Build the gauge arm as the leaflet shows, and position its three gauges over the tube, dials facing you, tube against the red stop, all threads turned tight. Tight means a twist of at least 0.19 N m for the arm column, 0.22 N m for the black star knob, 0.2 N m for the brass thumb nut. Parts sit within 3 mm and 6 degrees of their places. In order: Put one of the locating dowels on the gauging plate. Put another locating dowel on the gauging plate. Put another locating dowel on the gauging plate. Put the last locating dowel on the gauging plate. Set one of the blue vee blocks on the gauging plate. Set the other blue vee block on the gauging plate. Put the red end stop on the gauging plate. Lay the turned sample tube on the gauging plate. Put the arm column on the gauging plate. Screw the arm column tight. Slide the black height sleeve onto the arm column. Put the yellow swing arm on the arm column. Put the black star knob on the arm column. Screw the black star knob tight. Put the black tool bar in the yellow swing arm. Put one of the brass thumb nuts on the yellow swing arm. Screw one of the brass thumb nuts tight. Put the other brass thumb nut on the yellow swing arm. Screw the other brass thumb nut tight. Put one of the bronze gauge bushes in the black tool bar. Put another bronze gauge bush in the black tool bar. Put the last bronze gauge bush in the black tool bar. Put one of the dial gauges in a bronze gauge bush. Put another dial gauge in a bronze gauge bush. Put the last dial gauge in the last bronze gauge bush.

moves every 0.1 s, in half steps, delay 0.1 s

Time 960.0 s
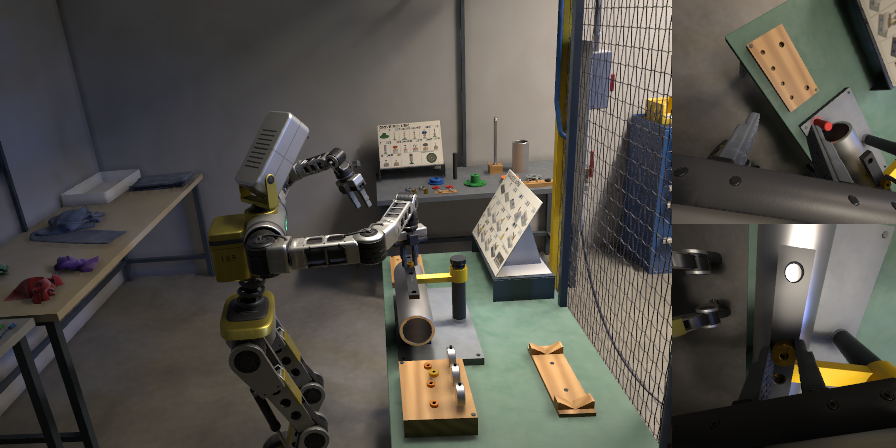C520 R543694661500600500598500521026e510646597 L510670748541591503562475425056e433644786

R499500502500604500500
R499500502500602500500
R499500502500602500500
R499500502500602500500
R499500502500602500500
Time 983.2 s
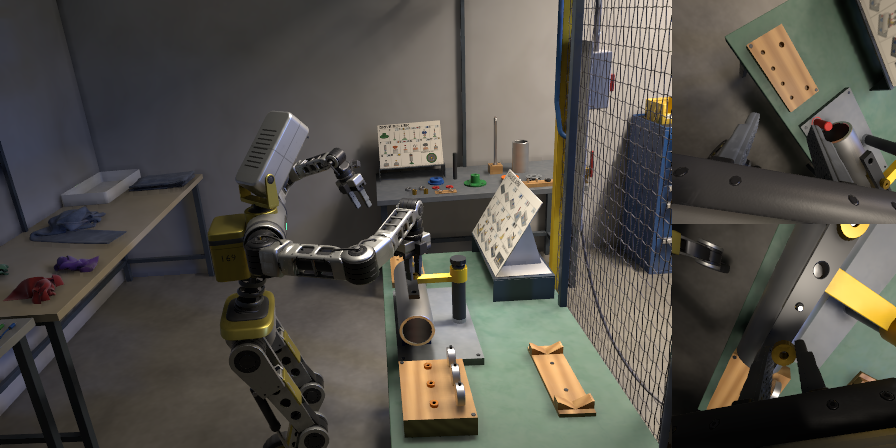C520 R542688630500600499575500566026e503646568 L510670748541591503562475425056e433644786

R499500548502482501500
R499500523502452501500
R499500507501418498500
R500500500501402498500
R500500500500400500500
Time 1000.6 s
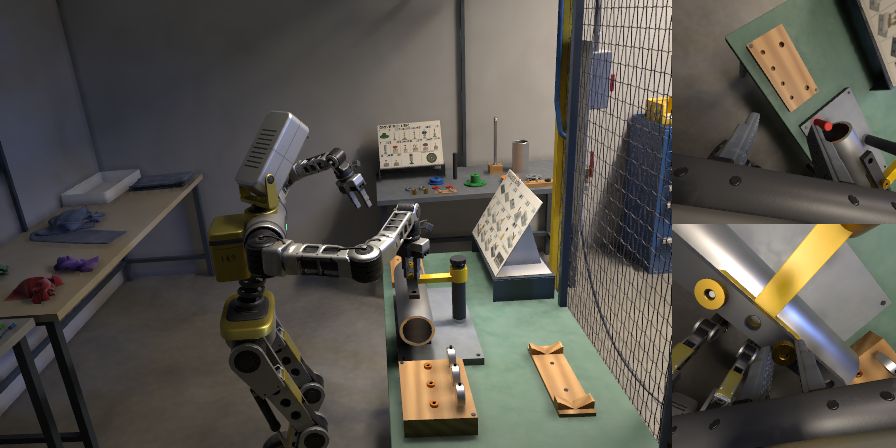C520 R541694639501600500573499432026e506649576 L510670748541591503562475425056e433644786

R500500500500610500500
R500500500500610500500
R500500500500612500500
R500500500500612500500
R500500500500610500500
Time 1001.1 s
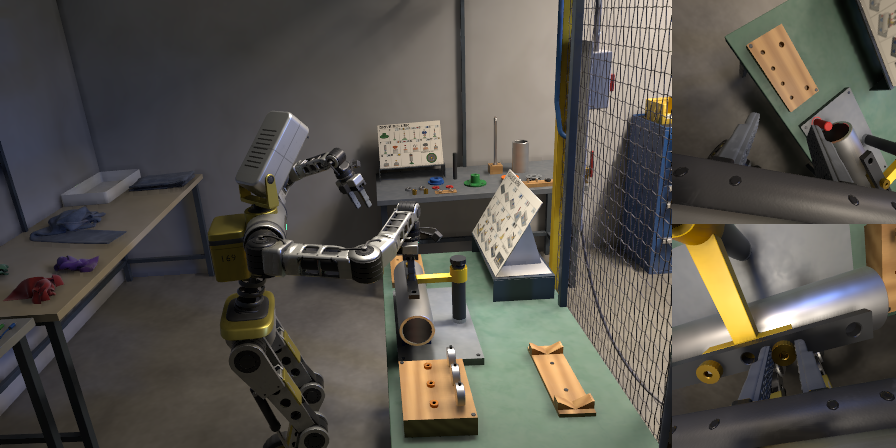C520 R541694639500600499478499402026e506650577 L510670748541591503562475425056e433644786

R500500500500610500500
R500500500500610500500
R500500500500610500500
R500500500500612500500e498498496
R500500500500604500500
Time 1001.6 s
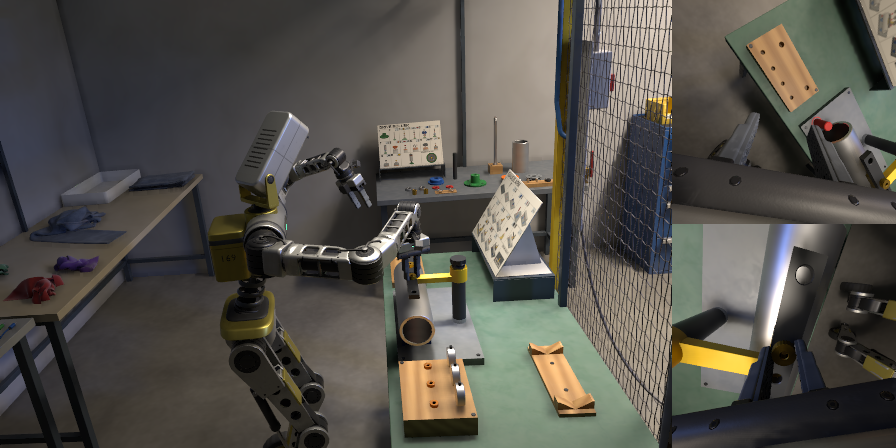C520 R541694639500600500405499469026e506651577 L510670748541591503562475425056e433644786

R500500500500564500500
R500500500500522500500
R500500500500504500500
hold
R500500500500498500514
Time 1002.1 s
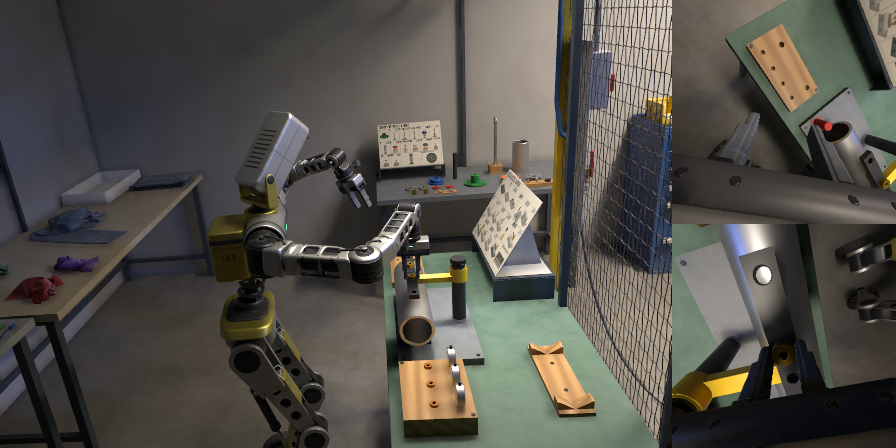C520 R541694639499600500400499508026e506650577 L510670748541591503562475425056e433644786

R500500500500486500511
R500500500500466500500
R500500500500434500500
R500500500500406500500
R500500500500392500500
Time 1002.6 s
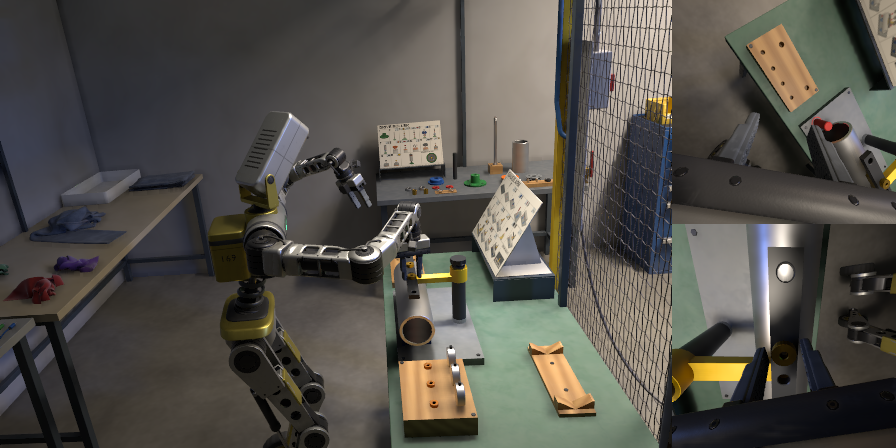C520 R541694639499600500402499481037e506650577 L510670748541591503562475425056e433644786

R500500500500390500500
R500500500500390500500
R500500500500390500500
R500500500500390500500
R500500500500390500500
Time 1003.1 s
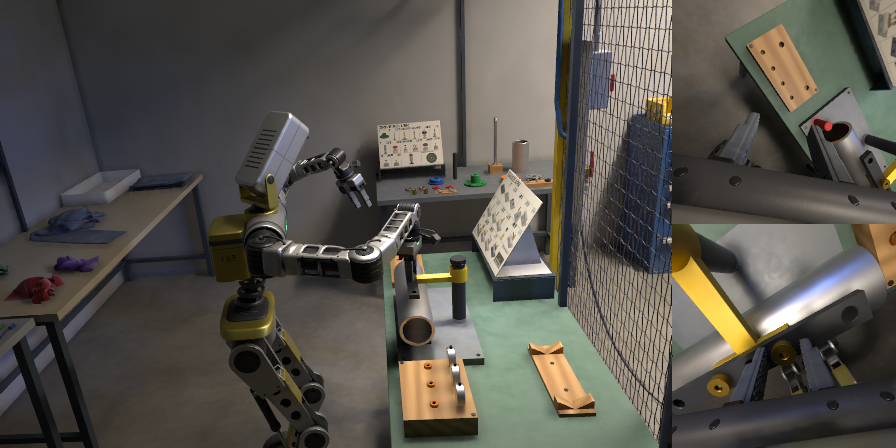C520 R541694639500600499476499403037e506650577 L510670748541591503562475425056e433644786

R500500500500388500500
R500500500502388501500
R500500500502390501500
R500500500500390500500
R500500500500390500500
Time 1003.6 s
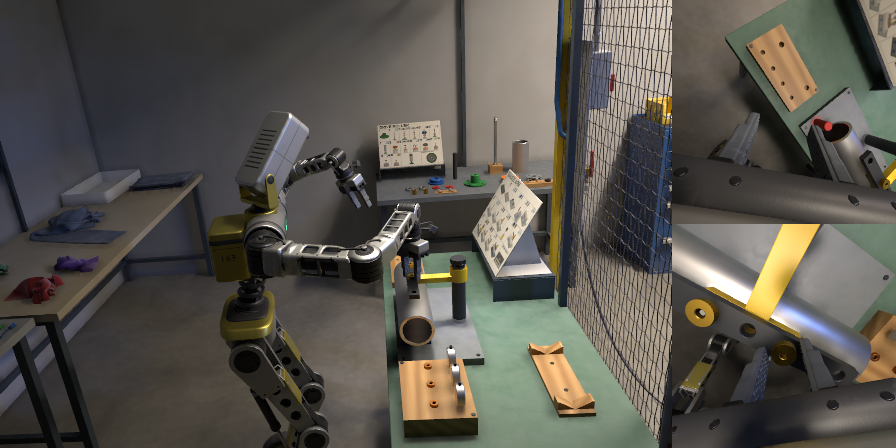C520 R541694639500600500572500430037e506650577 L510670748541591503562475425056e433644786

R500500500500390500500
R500500500500390500500
R500500500500390500500
R500500500500390500500
R500500500500390500500
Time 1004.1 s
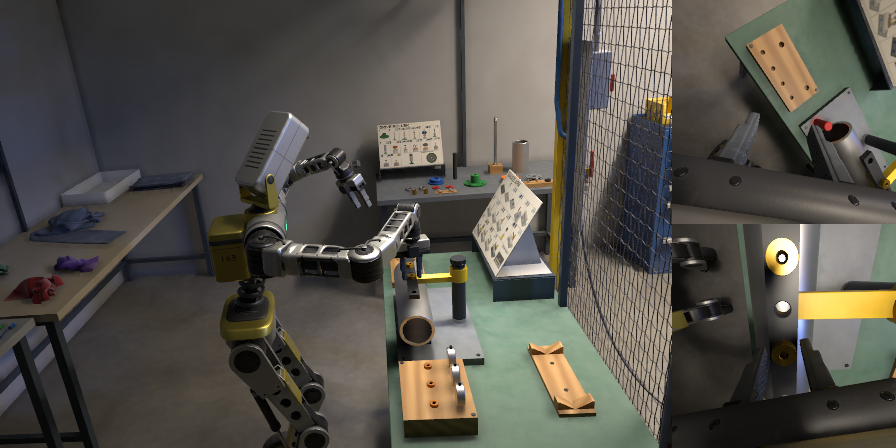C520 R541694639500600500596500526037e506650576 L510670748541591503562475425056e433644786

R500500500500390500500
R500500500502388501500
R500500500500388500500
R500500500500390500500
R500500500500390500500
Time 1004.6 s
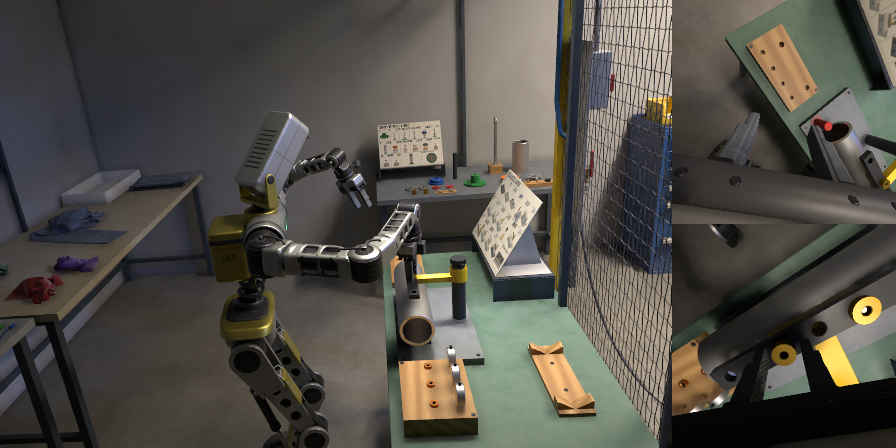C520 R541694639500600500526500597037e506649576 L510670748541591503562475425056e433644786

R500500500500390500500
R500500500500390500500
R500500500500398500500
R500500500500436500500
R500500500500476500500
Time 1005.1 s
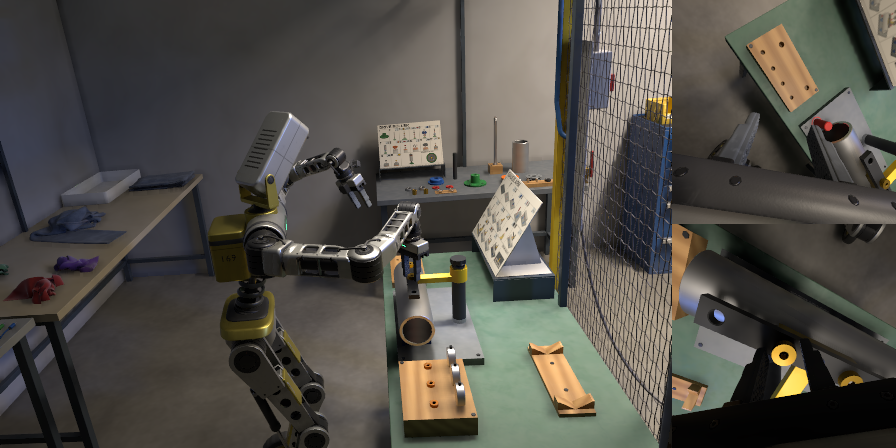C520 R541694639500600500435499576037e506649576 L510670748541591503562475425056e433644786

hold
hold
R500500500500516500476
R500500500500536500500
R500500500500566500500
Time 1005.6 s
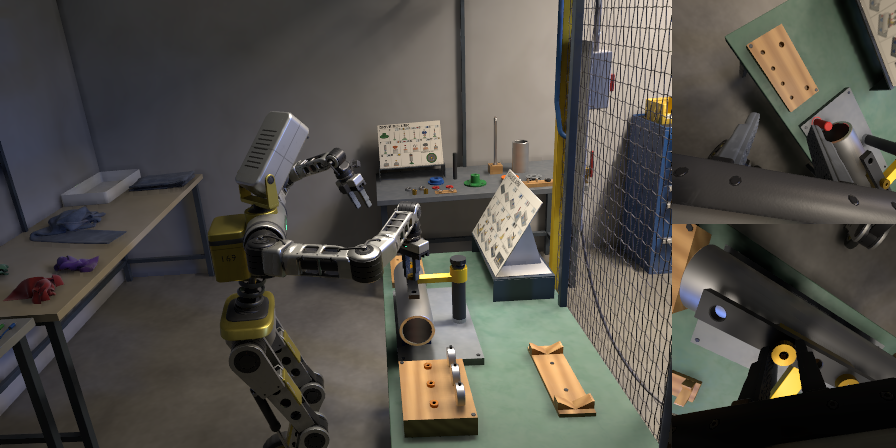C520 R541694639500600500437499578026e506649576 L510670748541591503562475425056e433644786

R500500500500594500500e502494501
R500500500500608500500
R500502500500610500500
R500500500500610500500
R500500500500610500500
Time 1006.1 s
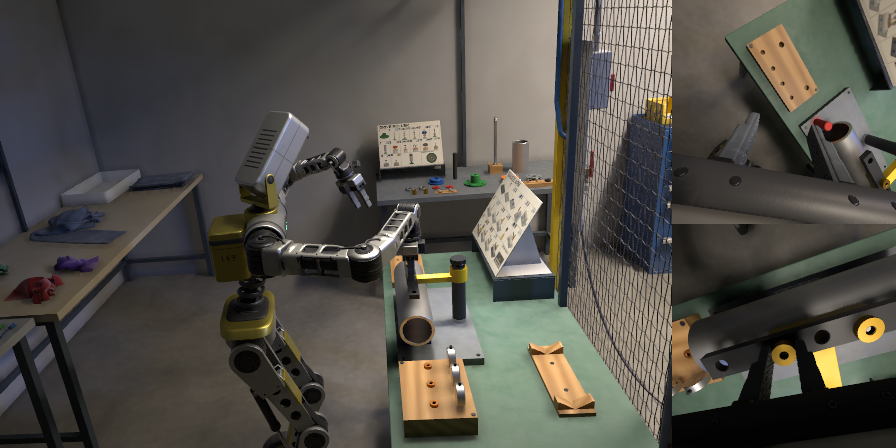C520 R541694639500600501523499597026e506649576 L510670748541591503562475425056e433644786

R500502500499612502500
R500502500499612502500
R500502500500610500500
R500500500500610500500
R500500500500610500500
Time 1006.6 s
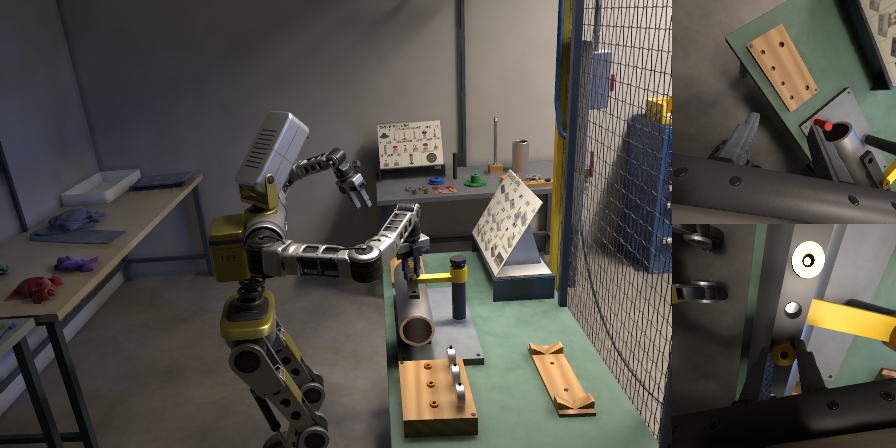C520 R541694639500600500596500529026e506649576 L510670748541591503562475425056e433644786

R500502500500610500500
R500502500500612500500
R500502500500612500500
R500502500500610500500
R500502500500610500500
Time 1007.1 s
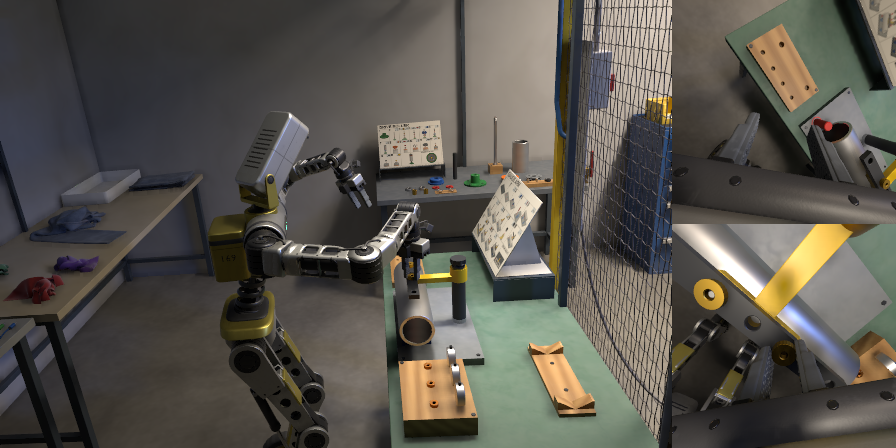C520 R541694639501600500580500440026e506650576 L510670748541591503562475425056e433644786

R500502500500610500500e502492501
R500502500500610500500
R500502500500612500500
R500502500500612500500
R500502500500610500500
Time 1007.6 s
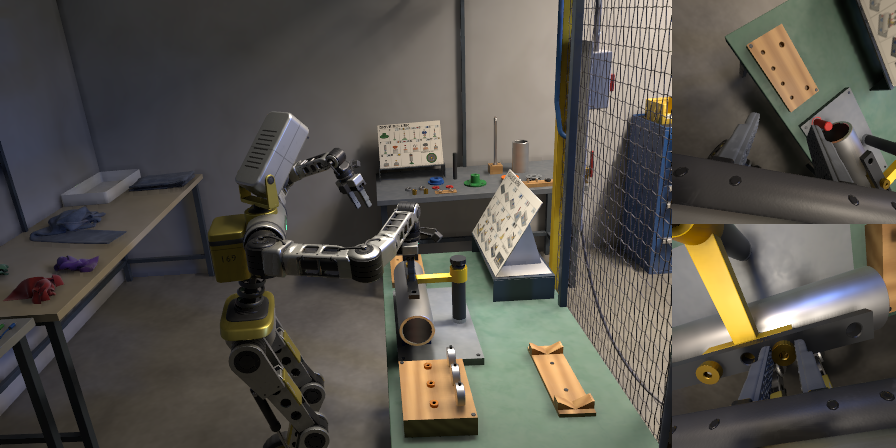C520 R541694639500600500478500402026e506649576 L510670748541591503562475425056e433644786

R500502500500610500500
R500502500500610500500
R500502500500610500500
R500502500500612500500
R500502500500604500500
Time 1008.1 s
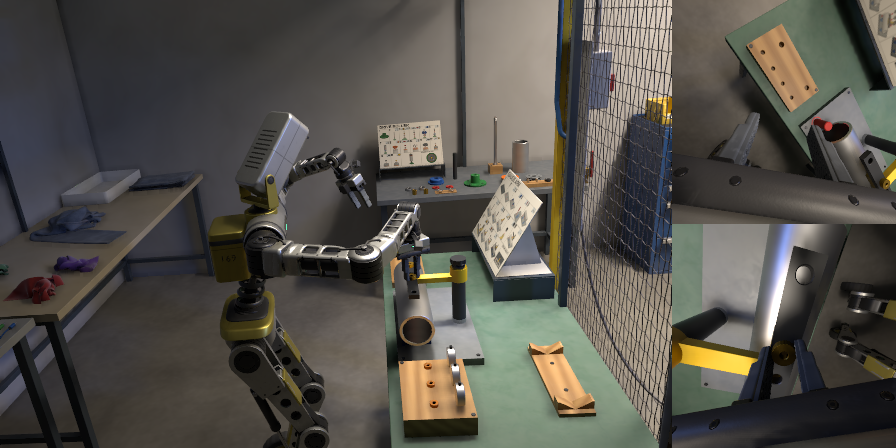C520 R541694639500600500405500469026e506650577 L510670748541591503562475425056e433644786

R500502500500564500500
R500502500500522500500
R500500500500504500500
hold
R500502500500496500514
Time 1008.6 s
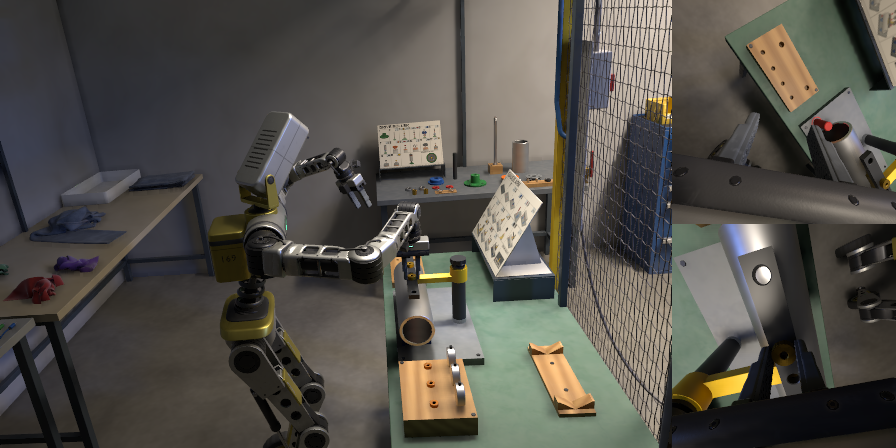C520 R541694639500600500400500508026e506650577 L510670748541591503562475425056e433644786

R500502500500484500511
R500500500500468500500
R500498500500438500500
R500498500500412500500
R500500500500400500500
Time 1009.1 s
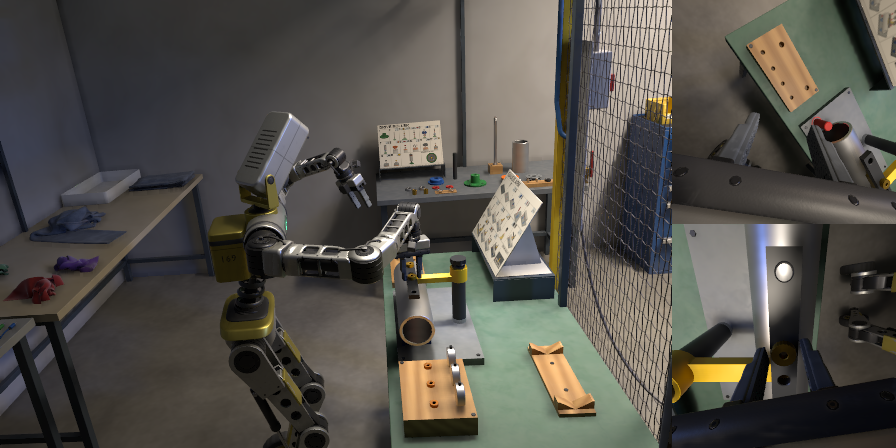C520 R541695639500600500404500473037e506650577 L510670748541591503562475425056e433644786

R500500500500398500500
R500500500500398500500
R500500500500398500500
R500500500500396500500
R500500500500396500500
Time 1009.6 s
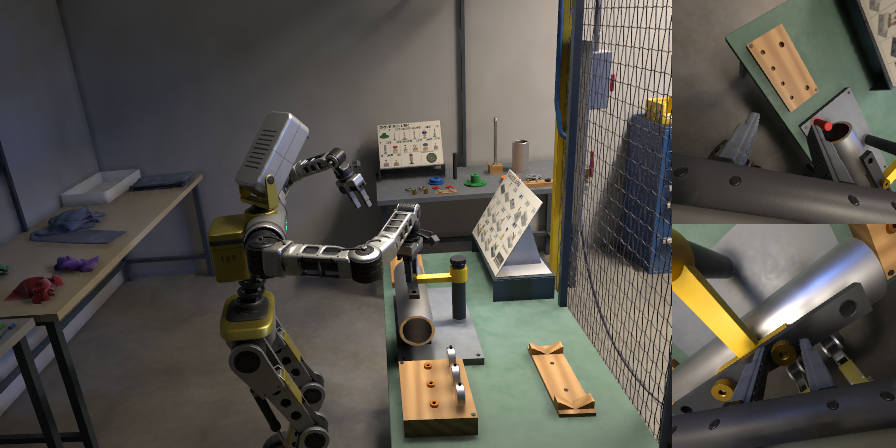C520 R541695639500600499467499406037e506650577 L510670748541591503562475425056e433644786

R500500500500398500500
R500500500500398500500
R500500500500398500500
R500500500500398500500
R500500500500398500500
